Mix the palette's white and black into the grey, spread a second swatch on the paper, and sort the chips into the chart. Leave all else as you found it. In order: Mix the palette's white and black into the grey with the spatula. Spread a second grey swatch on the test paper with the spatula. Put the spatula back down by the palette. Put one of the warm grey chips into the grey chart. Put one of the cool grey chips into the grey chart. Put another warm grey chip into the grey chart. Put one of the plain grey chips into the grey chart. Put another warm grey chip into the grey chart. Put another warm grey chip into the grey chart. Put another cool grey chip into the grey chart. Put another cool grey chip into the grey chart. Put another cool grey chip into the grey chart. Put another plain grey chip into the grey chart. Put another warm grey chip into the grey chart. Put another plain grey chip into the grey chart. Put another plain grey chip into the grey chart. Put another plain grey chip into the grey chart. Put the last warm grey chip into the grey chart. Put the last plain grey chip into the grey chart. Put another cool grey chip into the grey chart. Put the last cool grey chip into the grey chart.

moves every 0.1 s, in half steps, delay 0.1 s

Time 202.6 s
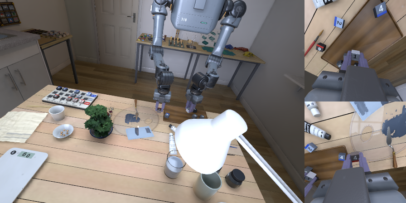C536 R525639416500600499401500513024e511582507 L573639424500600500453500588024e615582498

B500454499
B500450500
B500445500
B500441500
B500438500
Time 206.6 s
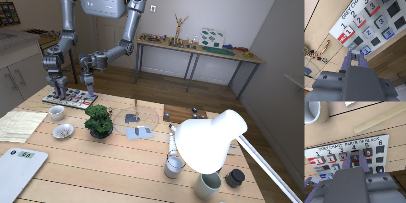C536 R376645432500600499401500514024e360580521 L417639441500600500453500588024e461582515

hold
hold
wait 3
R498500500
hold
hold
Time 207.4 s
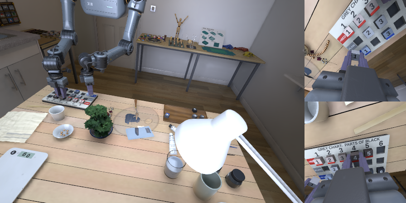C536 R376645432500600499401500514024e360581521 L417639441500600500453500588024e461582515

hold
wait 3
R502506500
R502512500
R502512500
R500510500
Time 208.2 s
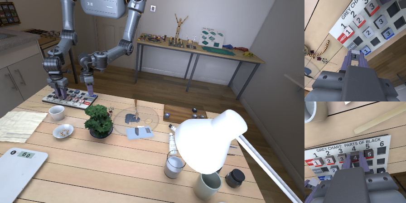C536 R376647432500600499401500514024e360580521 L417639441500600500453500588024e461582515

R500506500
hold
hold
R500500500500500500510
R500500500500500500508
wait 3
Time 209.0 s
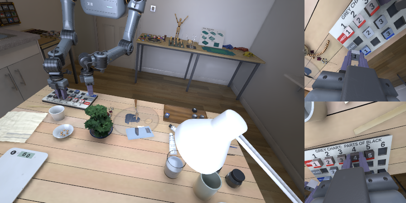C536 R376648432500600499401500514025e360580520 L417639441500600500453500588024e461582515

hold
R500498500 L500500500500496500500
R500482500 L500500500500470500500
R496464501500502500506 L498500498500446500500
R480460502500512500500 L485500495500448500500
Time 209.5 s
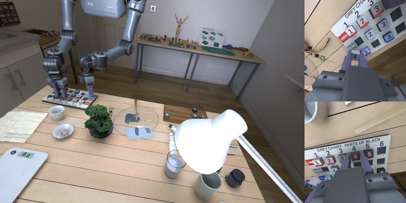C536 R376645432500600499401500514032e360580521 L417639441500600500440500580024e461583515

R458466505500524500500 L473500489500456500500
R432480506500530500500 L480498490498448500500
R416494509500532500500 L493498497498438500500
R431502510500532500500 L500500502500434500500
R454502505502530500500 L498504500500438500500
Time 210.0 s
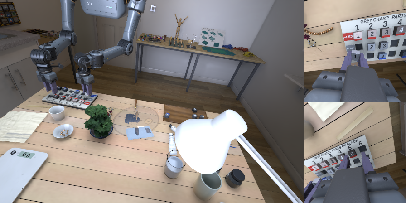C536 R360639433500600499407500538038e356582524 L413639439500600499407500538024e461582515

R478500501500530500500 L486510493500462500500
R494500499500530502500 L477520488500488500500
R500500500500530502500 L482526492
R502500500500528500500 L493528497
R502500502500518500500 L500516500
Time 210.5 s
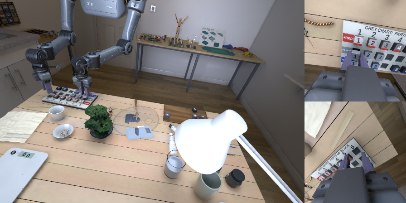C536 R355639434499600499422500563038e354582525 L409644438500600500401501515024e459581512

L500504500
hold
L500500500
hold
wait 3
L498504500
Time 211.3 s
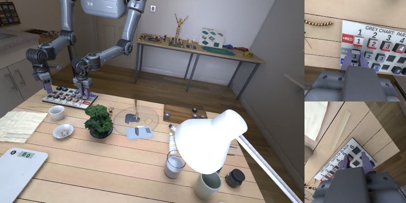C536 R356639434499600499426500567038e354582525 L409645438500600500401500515024e459581512

L498508500500498500500
L498508500
L498508498
L500510498
L500508500
